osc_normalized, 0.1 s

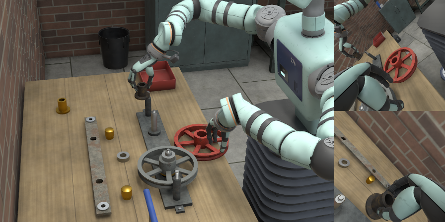R 543 -175 157, 0 0 -100, 100 0 0, 23, tips 13 21 104, 18 57 106, 4 56 105. L 374 141 122, 0 0 -100, -19 98 0, 39, tips 13 -14 104, 18 -65 105, 3 -64 105. Base. Camera 760 1247 970, -18 -83 -53, -98 21 0

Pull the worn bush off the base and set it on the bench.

[0.061, -0.148, -0.001, 0.000, 0.000, 0.000, 0.79, 0.000, 0.000, 0.000, 0.000, 0.000, 0.000, 0.000, 0.000, 0.000, 0.000, 0.000, 0.000, 0.000, 0.000, 0.000, 0.04, 0.000, 0.000, 0.000, 0.000, 0.000, 0.000, 0.000, 0.000, 0.000, 0.000, 0.000, 0.000]
